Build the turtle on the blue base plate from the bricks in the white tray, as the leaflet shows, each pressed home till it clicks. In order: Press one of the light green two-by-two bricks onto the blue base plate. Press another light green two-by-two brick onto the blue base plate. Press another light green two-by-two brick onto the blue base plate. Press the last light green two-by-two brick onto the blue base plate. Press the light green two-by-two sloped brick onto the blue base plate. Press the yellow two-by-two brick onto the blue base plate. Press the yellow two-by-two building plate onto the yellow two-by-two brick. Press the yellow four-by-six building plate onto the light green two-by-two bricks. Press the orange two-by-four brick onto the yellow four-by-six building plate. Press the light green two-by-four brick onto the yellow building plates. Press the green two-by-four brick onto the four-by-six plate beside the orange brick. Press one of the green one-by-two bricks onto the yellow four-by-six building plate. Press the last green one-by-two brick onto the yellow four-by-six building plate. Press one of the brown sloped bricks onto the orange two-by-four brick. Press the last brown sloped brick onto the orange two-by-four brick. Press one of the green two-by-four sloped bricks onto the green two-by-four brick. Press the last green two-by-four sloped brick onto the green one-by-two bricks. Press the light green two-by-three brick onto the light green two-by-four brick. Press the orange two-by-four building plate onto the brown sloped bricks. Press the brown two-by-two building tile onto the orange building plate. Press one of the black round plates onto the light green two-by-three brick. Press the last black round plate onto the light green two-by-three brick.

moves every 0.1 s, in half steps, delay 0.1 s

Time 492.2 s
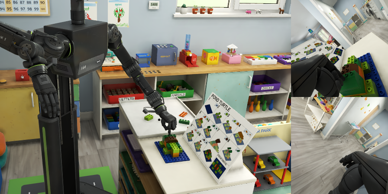C523 R422617499500600500563500422081t513490603i518589604m503590605r489590602l476588586e341555546 L540702613521594475439533573000t517463568i514460605m505464562r492467556l481468550e485647705

hold
L506506500501500502500i500501500
hold
hold
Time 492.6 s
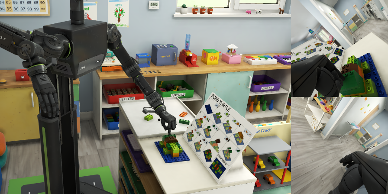C523 R421617499500600500563500422081t513490603i518589604m503590605r489590602l476588586e341555546 L539702614521594475439533572000t517463568i514459605m505464562r492467556l481468550e485647705

hold
hold
R499502503 L501506502
L501504502
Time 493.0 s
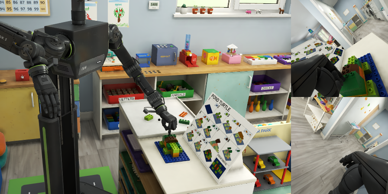C523 R422617499500600500563500422081t513490603i518589604m503590605r489590602l476588586e341555546 L540702613521594475439533572000t517463568i515462604m505464562r492467556l481468550e486647705

L501502502503500501500i500498501
L500496506505500502500
L507480512i500497501
L515464516
